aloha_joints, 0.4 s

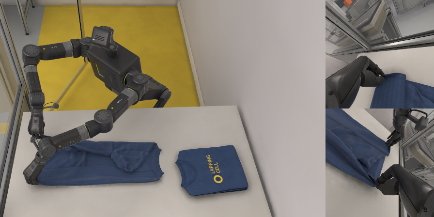R joints 112 24 -104 87 85 -50 30, 595 -16 844, -5 -4 -100, 78 62 -6, 0, tips 15 47 123, 23 52 126, 6 48 125, -13 47 122, -28 49 109. L joints 101 12 -90 31 78 -54 19, 788 169 841, 1 0 -100, -100 7 -1, 0, tips 14 -39 126, 21 -54 127, 1 -53 127, -13 -47 122, -28 -49 109. Torso joints 168. Base. Camera 1119 1140 2465, -53 -37 -76, -64 76 8
[1.754, 0.208, -1.564, 0.542, 1.358, -0.942, 0.332, 0.00, 0.014, -0.039, 0.126, 0.021, -0.054, 0.127, 0.001, -0.053, 0.127, -0.013, -0.047, 0.122, -0.028, -0.049, 0.109, 1.949, 0.414, -1.822, 1.514, 1.476, -0.879, 0.515, 0.00, 0.015, 0.047, 0.123, 0.023, 0.052, 0.126, 0.006, 0.048, 0.125, -0.013, 0.047, 0.122, -0.028, 0.049, 0.109, 0.168, 0.000, 0.000, 0.000]

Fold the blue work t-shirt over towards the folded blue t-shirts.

[1.752, 0.187, -1.560, 0.504, 1.363, -0.945, 0.318, 0.00, 0.019, -0.077, 0.106, 0.019, -0.031, 0.116, 0.005, -0.041, 0.120, -0.013, -0.047, 0.122, -0.028, -0.050, 0.109, 1.944, 0.414, -1.823, 1.511, 1.472, -0.876, 0.515, 0.00, 0.020, 0.076, 0.107, 0.019, 0.030, 0.116, 0.005, 0.040, 0.120, -0.013, 0.048, 0.122, -0.028, 0.050, 0.109, 0.168, 0.000, 0.000, 0.000]
